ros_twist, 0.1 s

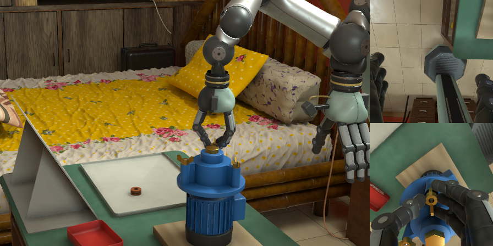R 547 -163 257, 0 -1 -100, -88 48 -1, 14, tips 0 -17 145, 23 9 144, 0 15 147, -23 8 145. L 448 213 338, 0 0 -100, 0 -100 0, 126, tips 0 76 145, 23 -74 147, 0 -74 147, -23 -74 147. Base. Camera 1162 1165 781, -36 -88 -31, -93 37 2

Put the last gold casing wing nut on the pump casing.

right_twist: {linear: {x: 0.000, y: 0.000, z: 0.000}, angular: {x: 0.00, y: 0.00, z: 0.00}}
right_gripper: {position: 0.016}
right_thumb: {thumb_x: 0.000, thumb_y: 0.000, thumb_z: 0.000}
right_index: {index_x: 0.000, index_y: 0.013, index_z: 0.006}
right_middle: {middle_x: 0.000, middle_y: 0.000, middle_z: 0.000}
right_ring: {ring_x: 0.000, ring_y: 0.013, ring_z: 0.002}
left_twist: {linear: {x: 0.000, y: 0.000, z: 0.000}, angular: {x: 0.00, y: 0.00, z: 0.00}}
left_gripper: {position: 0.126}
left_thumb: {thumb_x: 0.000, thumb_y: 0.000, thumb_z: 0.000}
left_index: {index_x: 0.000, index_y: 0.000, index_z: 0.000}
left_middle: {middle_x: 0.000, middle_y: 0.000, middle_z: 0.000}
left_ring: {ring_x: 0.000, ring_y: 0.000, ring_z: 0.000}
cmd_vel: {linear: {x: 0.000, y: 0.000}, angular: {z: 0.00}}
